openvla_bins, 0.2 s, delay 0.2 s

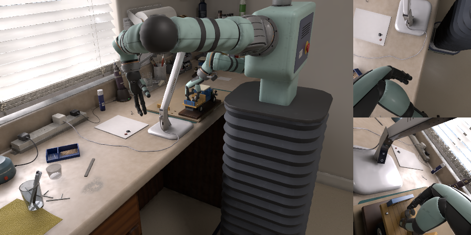R 74 -82 1398, 5 91 42, -100 2 8, 10, tips 12 23 105, 13 53 106, 5 38 53. L -101 -44 986, 41 81 -41, 24 -53 -81, 81, tips 13 10 103, 18 -89 104, 3 -90 105. Base. Camera 612, -4 -90 -43

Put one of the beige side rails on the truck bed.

129 127 128 128 128 128 39 128 128 128 128 128 128 128 128 130 128 128 128 128 128 128 255 128 128 128 128 128 128 128 128 128 128 128 128
